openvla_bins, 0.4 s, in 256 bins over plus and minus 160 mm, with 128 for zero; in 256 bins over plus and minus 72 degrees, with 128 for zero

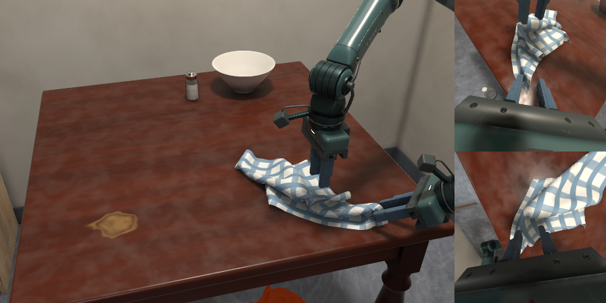R 186 48 952, 2 83 55, -25 -53 81, 34. L 311 116 938, -66 28 69, 53 -47 70, 30. Camera 664, -1 -83 -56

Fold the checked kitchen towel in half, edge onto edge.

129 92 156 128 120 123 73 137 121 116 128 128 128 69
